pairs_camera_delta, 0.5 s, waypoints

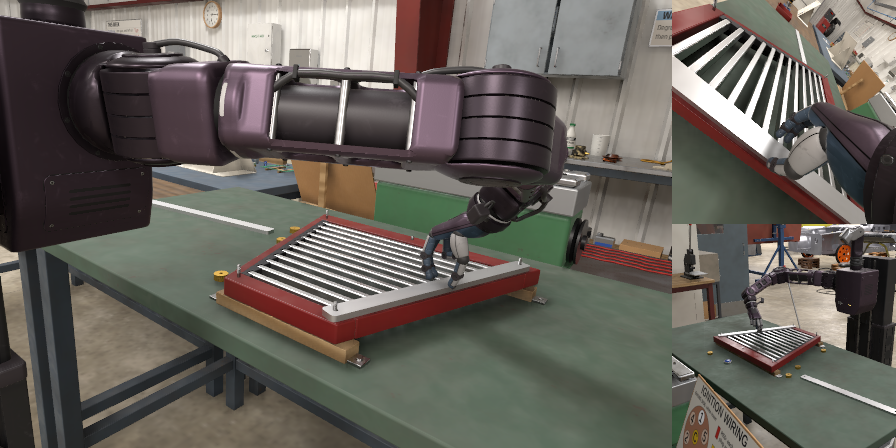R 169 83 734, -9 96 26, -59 -26 77, 29, tips 13 19 104, 20 61 106, 5 62 105, -9 34 52, -18 34 46. Base. Camera 335, 7 -96 -27

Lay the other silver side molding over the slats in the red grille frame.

position x=-1 y=+1 z=+0 rotation rx=-0.3 ry=-0.3 rz=+0.2 grip=+13 thumb thumb_x=+0 thumb_y=-7 thumb_z=+0 index index_x=+1 index_y=+6 index_z=-1 middle middle_x=+0 middle_y=+5 middle_z=+0 ring ring_x=+0 ring_y=+0 ring_z=+4 little little_x=+1 little_y=+0 little_z=+3 | base forward=+0 left=-1 turn_left=-0.1
